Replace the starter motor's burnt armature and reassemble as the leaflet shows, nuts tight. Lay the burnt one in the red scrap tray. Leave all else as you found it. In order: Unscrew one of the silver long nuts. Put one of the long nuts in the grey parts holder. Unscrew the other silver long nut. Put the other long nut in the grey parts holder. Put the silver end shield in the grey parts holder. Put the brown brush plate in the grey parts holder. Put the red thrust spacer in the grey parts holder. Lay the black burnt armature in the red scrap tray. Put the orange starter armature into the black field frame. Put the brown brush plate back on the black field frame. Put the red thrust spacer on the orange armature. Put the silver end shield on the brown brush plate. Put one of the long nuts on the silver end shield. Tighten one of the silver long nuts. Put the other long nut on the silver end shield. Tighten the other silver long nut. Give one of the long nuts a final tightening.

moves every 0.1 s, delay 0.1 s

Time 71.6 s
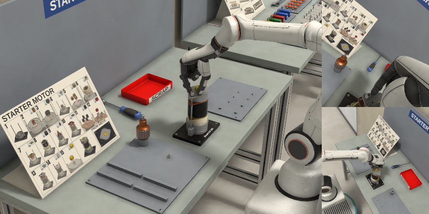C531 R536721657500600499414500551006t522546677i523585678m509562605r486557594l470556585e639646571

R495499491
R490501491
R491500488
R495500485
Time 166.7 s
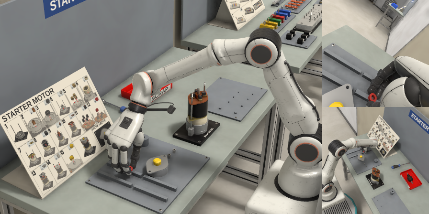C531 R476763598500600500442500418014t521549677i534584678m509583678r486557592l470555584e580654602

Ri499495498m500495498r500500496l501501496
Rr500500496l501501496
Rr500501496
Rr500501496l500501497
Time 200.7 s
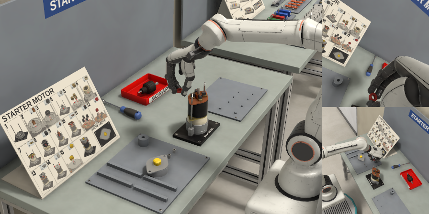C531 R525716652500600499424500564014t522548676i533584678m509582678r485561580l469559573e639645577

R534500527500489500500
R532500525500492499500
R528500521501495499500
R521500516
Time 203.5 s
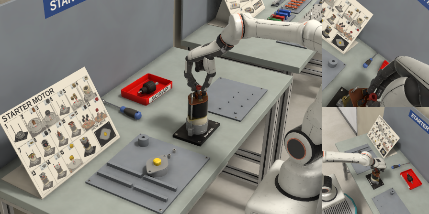C531 R539722665500600500414500551014t522548676i534584678m509583678r485560582l469558575e634645573

R500500500
hold
R501498500
hold
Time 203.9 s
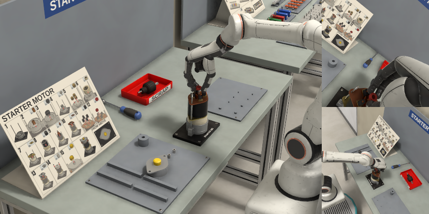C531 R539722665500600500414500551014t522548676i534584678m509583678r485560582l469558575e634645573

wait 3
R500501500
R500502500t501503499i499498499r500500501
Rt500501500i500499500m500499500r500500501
Rt500499500i500501500m500501500r500500499l500501500
Rt500499500i500501500m500502500r500500499l500500499
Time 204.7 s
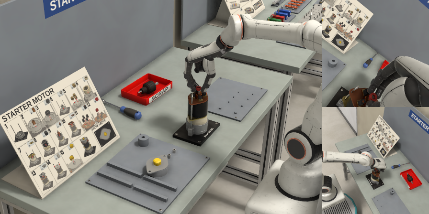C531 R539723665500600500414500551015t522548677i534584678m509583678r485560583l469558575e634645573

Rt500498500i500502500m500502500l500500499
Rt500497500i500503500m500503500l500499500
Rt500494500i500506500m500507500r500499502l501499502
Rt500493500i500508500m500509500r500500504l500500504
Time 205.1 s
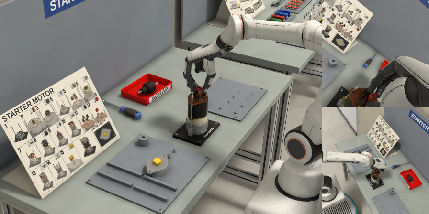C531 R539723665500600500414500551020t522545677i534587678m509586678r486560582l468558575e634645573

Rr500500505l501498507
Rr500500505
Rr500500504l501500503
Rr500500503l501500502
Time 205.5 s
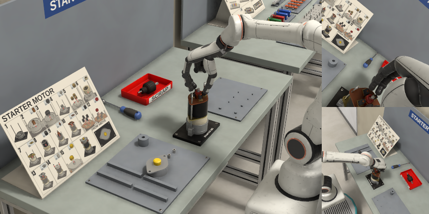C531 R539723665500600500414500551034t521539676i534594678m509594678r486559588l469556581e634645573

Rr500500503l501500502
hold
Rr500499502l501499502
hold
Rr500499501
R500499500r500499501
R501490500r500499501
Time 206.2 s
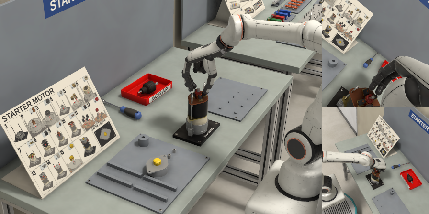C531 R539723665500600500414500551034t521539677i534594678m509594678r486558593l470555585e634645573

R500479498t500498500i500502500m500503500r500499501
R495471490t500492500i500508500m500508500
R489471480t500487500i500513500m500513500
R482482469t500483500i500517500m500516500
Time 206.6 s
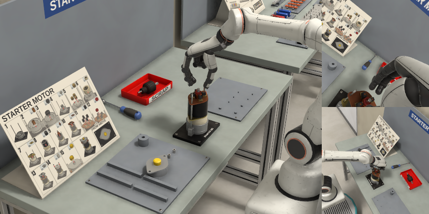C531 R537713662500600500414500552044t521534677i534599678m509599678r486557594l470555585e637646572

R477493461t500482500i500517500m500517500
R475499456t500484500i500515500m500515500
R476500457t500490500
R476500457
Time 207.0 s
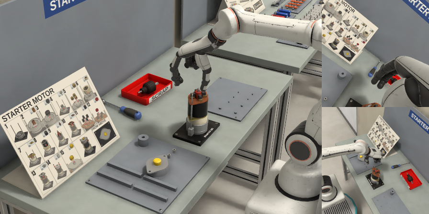C531 R527710645501600501414500552085t521513677i534620678m509620678r486557594l470555585e644647575

R476501456
R476504456
R476508457
R477514460
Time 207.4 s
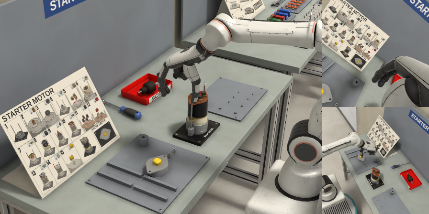C531 R518711628501600501415500552090t521511677i534622678m509622678r486557594l470555585e646646581

R478521461
R481529466
R485536472
R488542478
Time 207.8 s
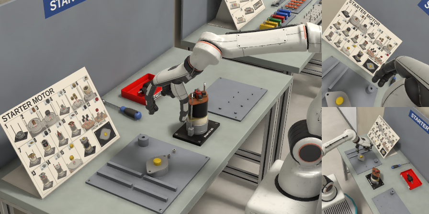C531 R507722610501600501415500552090t521511677i534622678m509622678r486557594l470555585e639644588

R492545484
R496546491
R498544496
R500534499
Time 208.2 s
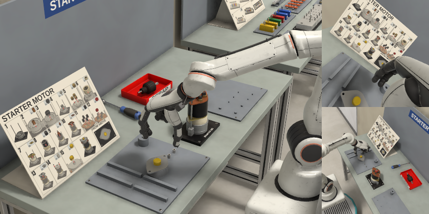C531 R504741603501600501414501552090t521511677i534622678m509622678r486557594l470555585e630643589

R501524500
R502512501
hold
hold
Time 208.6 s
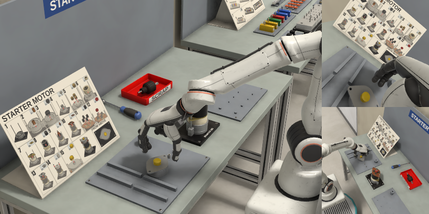C531 R503750603501600500414500552090t521511677i534622678m509622678r486557594l470555585e628643589

hold
hold
hold
R497507499500499500500
R493515498
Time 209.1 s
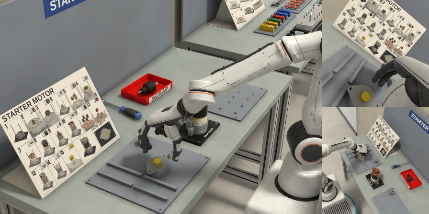C531 R503751603500600500414500551090t521511677i534622678m509622678r486557594l470555585e627643589

R493521497
R495521498
R498521499
R500517500
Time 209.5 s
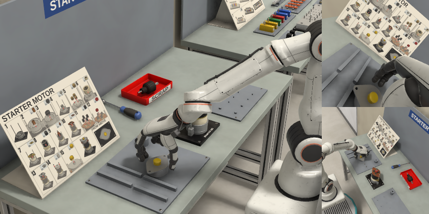C531 R500761602501600500414501551090t521511677i534622678m509622678r486557594l470555585e619643589

R501509500
R501502501
R501499501
Rt500505500i500498500m500497500
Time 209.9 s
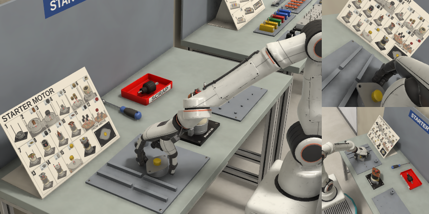C531 R500764602501600500414500551090t521511677i534622678m509622678r486557594l470555585e617643589

Rt500507500i500496500m500495500
hold
Rt500505500i500496500m500494500
Rt500504500i500496500m500494500
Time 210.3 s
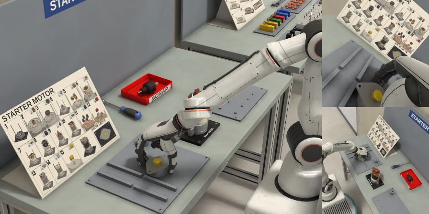C531 R500764602500600500414500551078t521518677i534618678m509617678r486557594l470555585e618643589

Ri500495500m500494500
Rt500503500i500495500m500494499
Rt500499500i500495500m500499499
Ri500494500
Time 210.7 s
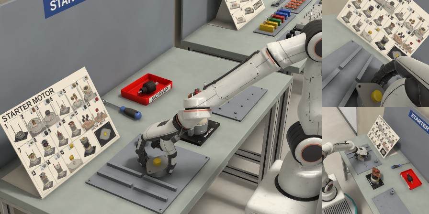C531 R500764602500600500414500551072t521519677i534612678m509612678r486557594l470555585e618643589

Ri500494500
Rt500505500i499499500m500497500l500500499
Rt501512499i499498499m500495499r500500497l500501497
Rt501518498i499495499m499493499r500500496l501500496
